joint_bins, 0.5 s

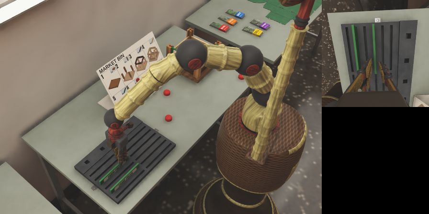R joints -41 32 31 75 0 40 -39, 523 423 907, 1 0 -100, 99 -17 1, 24. Torso joints 290. Base. Camera -118 1140 2306, 34 -57 -75, -86 -50 0

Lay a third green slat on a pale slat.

128 134 129 125 128 125 128 46 128 128 128 128
